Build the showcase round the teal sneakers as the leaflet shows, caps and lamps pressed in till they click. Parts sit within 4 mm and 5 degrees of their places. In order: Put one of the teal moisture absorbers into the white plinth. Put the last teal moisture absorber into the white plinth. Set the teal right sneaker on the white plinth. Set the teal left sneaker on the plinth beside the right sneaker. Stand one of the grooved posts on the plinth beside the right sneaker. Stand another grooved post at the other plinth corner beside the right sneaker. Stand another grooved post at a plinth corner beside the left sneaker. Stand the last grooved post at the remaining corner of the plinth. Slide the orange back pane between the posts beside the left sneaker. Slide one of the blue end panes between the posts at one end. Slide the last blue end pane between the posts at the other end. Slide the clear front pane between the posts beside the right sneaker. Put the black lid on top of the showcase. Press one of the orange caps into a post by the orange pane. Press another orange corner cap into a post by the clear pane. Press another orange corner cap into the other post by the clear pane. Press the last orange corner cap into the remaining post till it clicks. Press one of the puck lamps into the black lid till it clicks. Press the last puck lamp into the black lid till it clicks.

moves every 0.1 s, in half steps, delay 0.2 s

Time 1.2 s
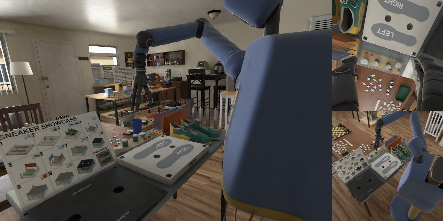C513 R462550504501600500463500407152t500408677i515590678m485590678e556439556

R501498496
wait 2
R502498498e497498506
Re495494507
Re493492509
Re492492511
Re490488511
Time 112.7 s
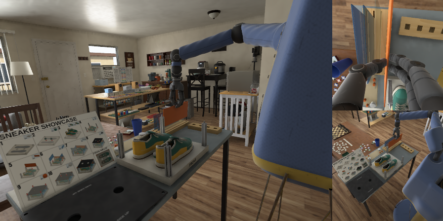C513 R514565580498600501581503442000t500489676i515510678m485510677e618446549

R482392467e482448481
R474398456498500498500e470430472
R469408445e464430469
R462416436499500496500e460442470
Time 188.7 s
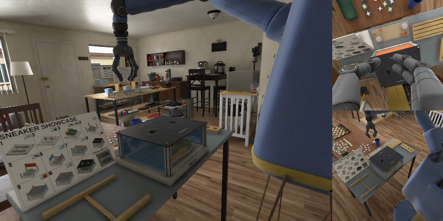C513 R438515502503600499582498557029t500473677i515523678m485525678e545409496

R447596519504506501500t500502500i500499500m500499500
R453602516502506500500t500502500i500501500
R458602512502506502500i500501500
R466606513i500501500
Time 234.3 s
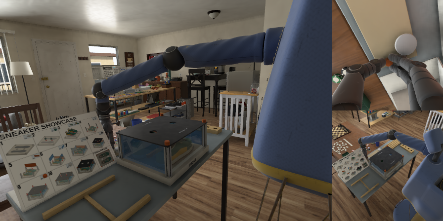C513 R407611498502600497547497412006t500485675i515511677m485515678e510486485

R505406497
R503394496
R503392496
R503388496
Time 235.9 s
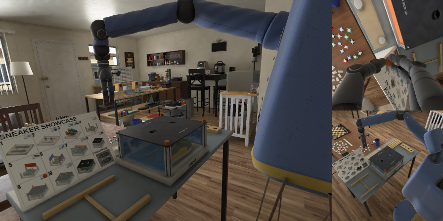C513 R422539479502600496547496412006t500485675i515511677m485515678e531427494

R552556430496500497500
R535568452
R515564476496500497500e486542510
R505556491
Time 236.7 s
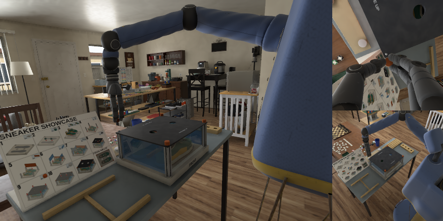C513 R435559462504600494547493412006t500485675i515511677m485515678e532438502

hold
hold
hold
hold
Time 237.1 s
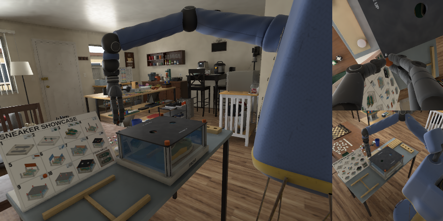C513 R435559462504600493547492412006t500485675i515511677m485515678e532438502

hold
R502518500
R503538505498500500500
R503544506
R501536504498500502500
R502524500
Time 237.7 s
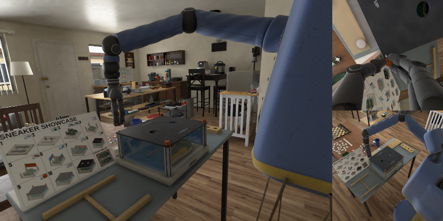C513 R436564463504600492547491412006t500485675i515511677m485515678e531442503

R503516496
R501510496
R501510496
R500512498m500476488
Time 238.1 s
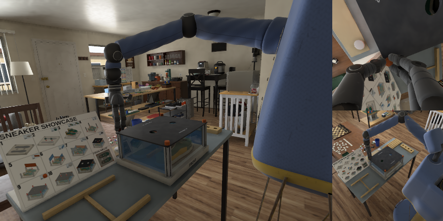C513 R436570464503600492547491412006t500485675i515511677m485515678e531446505

R500516498
R500522498
R500524498e491512495
R501524496i500482492m500479492e491512495
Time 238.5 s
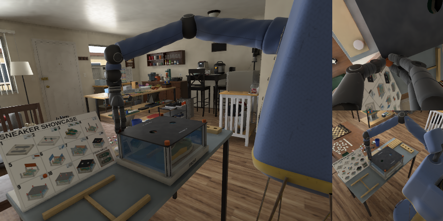C513 R436571464503600492547491412005t500485675i515511676m485515677e531447505

R501522496
R503512496
R503502496
R503496496
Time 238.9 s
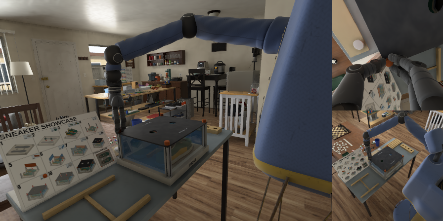C513 R436571464503600492547491412005t500485675i515510676m485516677e531446504

R503492496
R503490494
hold
hold
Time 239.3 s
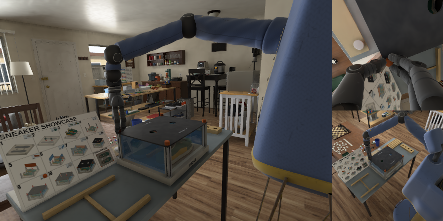C513 R436571464503600492547491412005t500485675i515511677m485516678e531445505

hold
R500494498
hold
R500494498
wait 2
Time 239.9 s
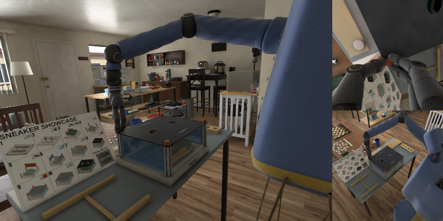C513 R436570464503600492547491412005t500485675i515510677m485516678e531445505

R501500496
R501502496
R500502498
hold
hold
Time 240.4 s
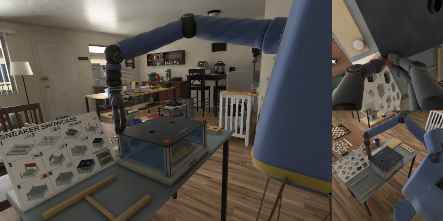C513 R436571464503600492547491412005t500485675i515510677m485516678e531446505

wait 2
Rt500512495i500491496m500489496
Rt500499500i500499500m500499500
Rt500499500i500501500m500501500
Rt500498500i500503500m500503500
Rt500497500i500504500m500504500
Rt500492500i500512500m500508500
Rt500483501i500522501m500517500
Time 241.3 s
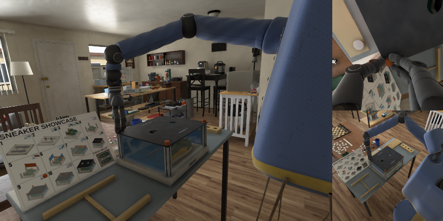C513 R436571464503600492547491412011t500482676i515512677m485518678e531446505

Rt500480501i500530500m500523499
Ri500518501m500515500
Ri500508500m500506500
hold
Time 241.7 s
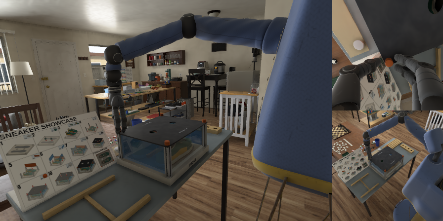C513 R436571464503600492547491412050t500465677i515536678m485537678e531446505

Ri500499500
R501484496
R501462496
R494448511502500500500
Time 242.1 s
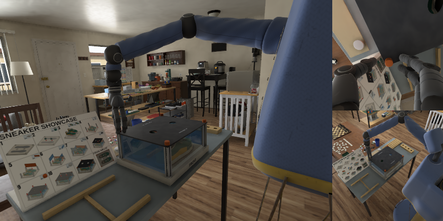C513 R436570464503600492547491412057t500460677i515540678m485539678e531445505

R485452538504500501500
R473476565504500501500
R464502584506500501500e486510488
R464528588e480524487
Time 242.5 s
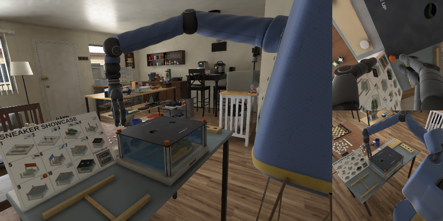C513 R432562472502600494547493412057t500460677i515539678m485539678e532441504

R464542584504500503500e475534489
R470558571506500503500e475550492
R478576556e473564494
R487594535506500503500e474572496
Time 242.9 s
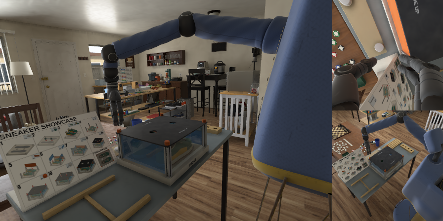C513 R425571490502600496547495412057t500460677i515539678m485539678e528447502

R492602515e476574497
R497598504
R500582498
R503564496
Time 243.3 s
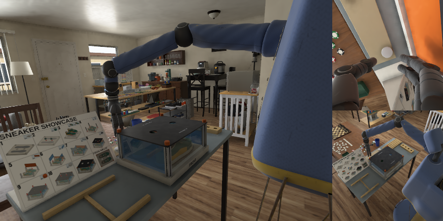C513 R423591495502600497548497412057t500460677i515539678m485539678e524460501

R503548494
R501530496
R500516498
hold
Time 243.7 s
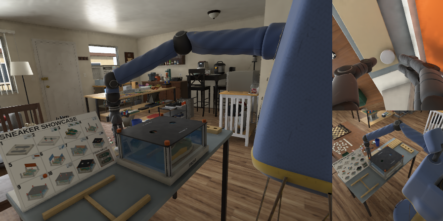C513 R423603495501600498547498412057t500460677i515539678m485539678e523468502

hold
hold
hold
R501498496
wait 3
R500514498
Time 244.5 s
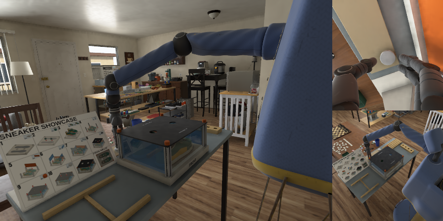C513 R423604495501600498547498412057t500460677i515539678m485539678e522469502

R500532498
R501538496
R501532496
R503520496
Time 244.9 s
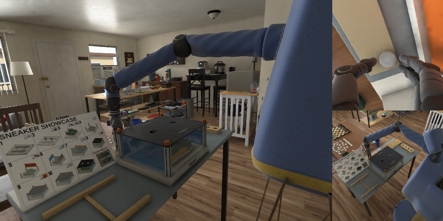C513 R423610495501600498547498412057t500460677i515539678m485539678e521473501

hold
hold
R500496498
Rt500504500i500496500m500496500
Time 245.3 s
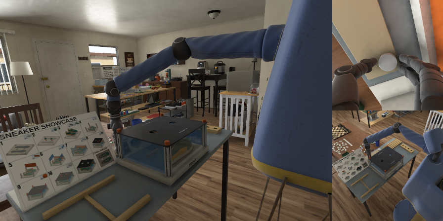C513 R423612495501600498547498412057t500460677i515539678m485539678e521474501

Rt500505500m500495500
Rt500505500i500495500m500495500
Rt500505500i500495500m500495500
Rt500505500m500495500
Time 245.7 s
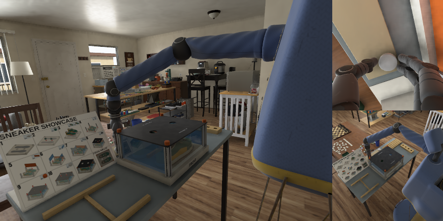C513 R423612495501600498547498412049t500464677i515536678m485535678e521475501

Rt500505500i500496500m500495500
Rt500500499i500496500m500500499
Rt500504499i500498500m500497499
Rt500512497i500493499m500491498
Rt500520495i500488497m500486497
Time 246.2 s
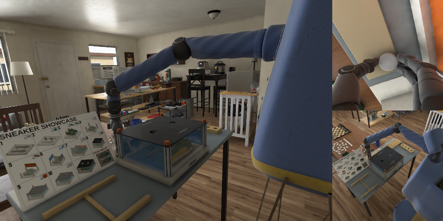C513 R423612495501600498547498412044t500466677i515532678m485533678e521474501

R501494496t500521493i500486496m500484496
R501472496i500485496m500483496
R502448498i500484496e501466496
R503422496t500519494e504454499
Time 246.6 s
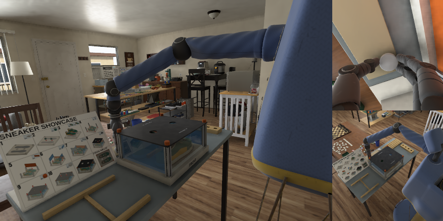C513 R423611495501600498547498412040t500469676i515532678m485532678e522473501

R505406495e510446501
R509396491
R514392490
R518394486
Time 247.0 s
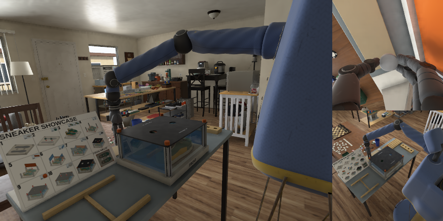C513 R423594495500600498547498412040t500469676i515532678m485532678e525460503

R525396483
R534398476e527436506
R543404470e531436506
R552410463e539438511
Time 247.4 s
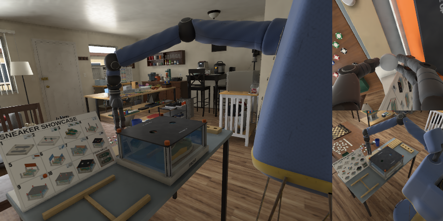C513 R428572492500600499547499412040t500469676i515532678m485532678e532445506

R560420460
R571432453
R578446446
R585464443
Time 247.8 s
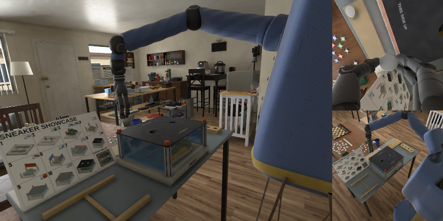C513 R439554485500600499547499412040t500469676i515532678m485532678e543431510

R587478441e543482526
R591494438e539490526
R589508438e533500525
R587520439e527510524
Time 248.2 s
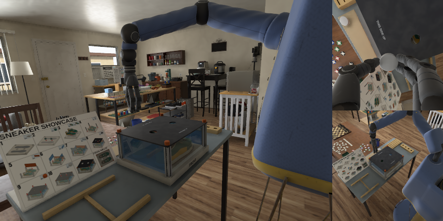C513 R457548473500600499547499412040t500469676i515532678m485532678e554426516

R580532444e519518523
R567540457
R547544468
R523542481
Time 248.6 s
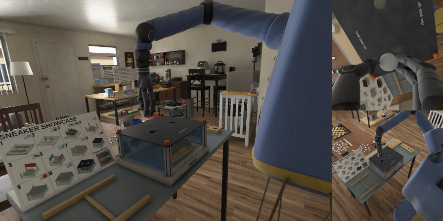C513 R475553462500600499548499412040t500469676i515532678m485532678e559428521

R507538491
R501522496
hold
hold
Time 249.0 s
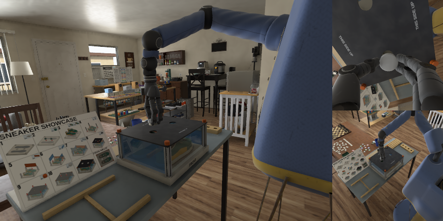C513 R479562459501600498547498412040t500469676i515532678m485532678e558433522

R501498496
hold
hold
R500498498
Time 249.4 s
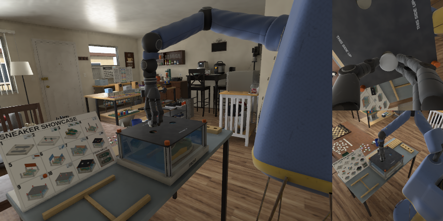C513 R479562459501600498548498412040t500469676i515532678m485532678e557434522

hold
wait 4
R499498496
hold
hold
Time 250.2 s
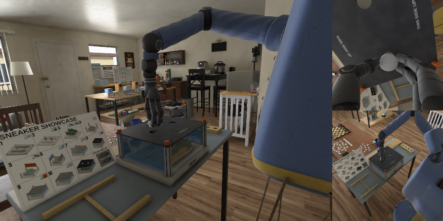C513 R479562459501600498548498412040t500469676i515532678m485532678e557434522

hold
R500516498500500498500
R498534500503500496500
R498536500503500496500e479520493
R498522498
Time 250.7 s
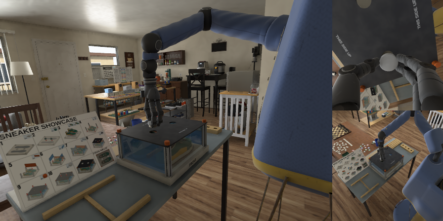C513 R479565459502600498548498412040t500469676i515532678m485532678e555436522

R501514496
R503512496
R502508498
R500502498
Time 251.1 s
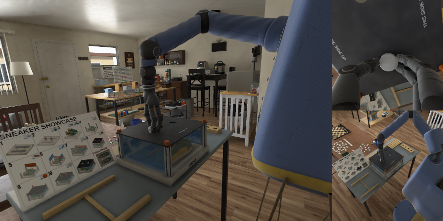C513 R479570459503600499548498412040t500469676i515532678m485532678e553438521

hold
Ri500483495m500482495
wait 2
Rt500509498i500491498m500491498
Rt500501500i500500501m500499500
Rt500498500i500502500m500502500
Rt500497500i500503500m500503500
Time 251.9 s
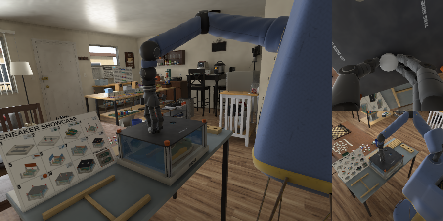C513 R479571459503600499548498412041t500469676i515532678m485532678e553438521

Rt500496500i500503499m500504500
Rt500492500i500506499m500507500
Rt500491501i500506500m500507500
Rt500490501i500503500m500507500
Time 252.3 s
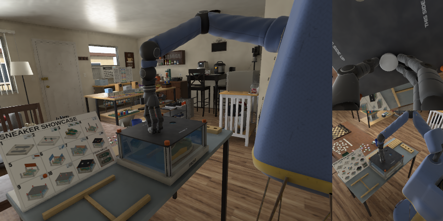C513 R479571459503600499548498412048t500466676i515536678m485536678e553438522

Rt500492501
Rm500502500
R500490500t500495501m500499500
R500470502t500499500i500499500m500499500
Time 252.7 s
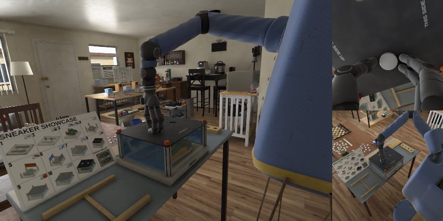C513 R479571459502600499548498412059t500459676i515540678m485542678e553438521

R492464513t500507499i500496500m500496500
R482476530502500502500t500513498i500492499m500492499
R477496537501500504500t500502500i500499500m500498500e511500508
R482510528i500503500
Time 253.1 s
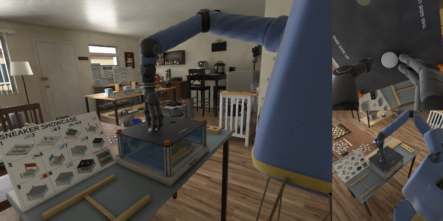C513 R478566462503600499547498412056t500460676i515538678m485540678e556436522

R492516513502500502500
R497518504
R500522498
R500528498t500499500i500501501m500501501
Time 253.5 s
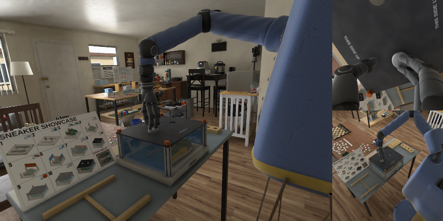C513 R474568467501600500548499412055t500461676i515538677m485539677e556437523

R498528500
R498528500i500503502
R500520498i500502503m500502503
R500502498i500503503
